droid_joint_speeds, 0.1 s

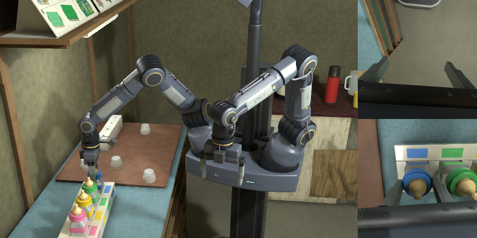R joints 3 40 -61 93 29 50 -2, 372 -526 131, 1 0 -100, 91 41 1, 56. L joints -36 34 -6 89 -15 69 38, 445 15 279, 0 0 -100, 0 100 0, 110. Torso joints 563. Base. Camera 1516 304 988, -84 -34 -41, -37 93 -1

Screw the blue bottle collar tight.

[-0.15, 0.24, -0.38, -0.02, 0.42, 0.18, 1.68, 0.58, 0.00, 0.00, 0.00, 0.00, 0.00, 0.00, 0.00, 0.00, 0.000, 0.000, 0.000, 0.00]
